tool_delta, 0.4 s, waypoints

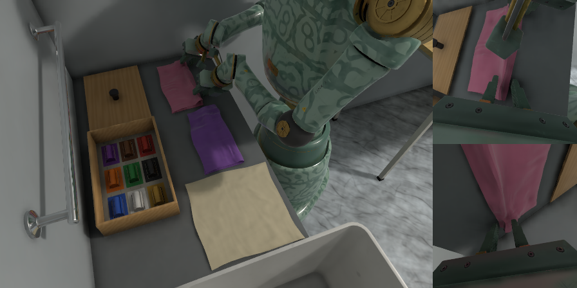R -117 753 947, -54 78 32, -84 -46 -29, 29. L -60 754 779, -53 79 31, 84 46 28, 29. Base. Camera 782, 0 81 59, 100 1 0

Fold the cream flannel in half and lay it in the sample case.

R495486493513500493508 L504513493487500493509 B500500500
